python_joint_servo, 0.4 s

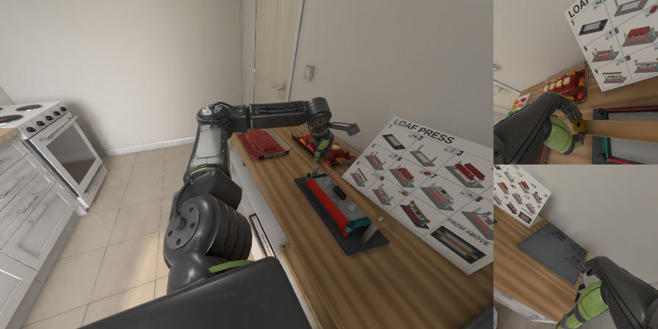R joints 155 72 -91 123 -68 107 -126, 280 -284 366, 0 0 -100, 100 0 0, 96, tips 15 -12 123, 21 106 124, 4 106 125, -12 107 122, -28 104 102. L joints 124 79 -118 98 70 -68 48, 492 492 136, -1 0 -100, -90 -44 0, 23, tips 14 -28 124, 24 -66 125, 6 -65 125, -10 -41 59, -21 -41 54. Torso joints 397. Base. Head 71 37. Camera 48 84 499, 26 75 -61, 94 -33 0
right.servo_j([2.711, 1.261, -1.585, 2.147, -1.183, 1.866, -2.199])
right.gripper.move(0.096)
right.move_thumb(0.015, -0.012, 0.123)
right.move_index(0.021, 0.106, 0.124)
right.move_middle(0.004, 0.106, 0.125)
right.move_ring(-0.012, 0.107, 0.122)
right.move_little(-0.028, 0.104, 0.102)
left.servo_j([2.160, 1.383, -2.063, 1.713, 1.220, -1.190, 0.832])
left.gripper.move(0.023)
left.move_thumb(0.014, -0.028, 0.124)
left.move_index(0.024, -0.066, 0.125)
left.move_middle(0.006, -0.065, 0.125)
left.move_ring(-0.010, -0.041, 0.059)
left.move_little(-0.021, -0.041, 0.054)
torso.move(0.397)
base.move(0.000, 0.000, 0.000)
head.move(1.237, 0.649)

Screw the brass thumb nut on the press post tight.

right.servo_j([2.712, 1.260, -1.585, 2.144, -1.183, 1.867, -2.200])
right.move_ring(-0.013, 0.107, 0.122)
left.servo_j([2.142, 1.398, -2.056, 1.474, 1.792, -1.040, -0.242])
left.gripper.move(0.008)
left.move_thumb(0.018, -0.043, 0.120)
left.move_index(0.022, -0.057, 0.123)
left.move_middle(0.006, -0.059, 0.123)
left.move_ring(-0.011, -0.043, 0.056)
left.move_little(-0.021, -0.042, 0.052)
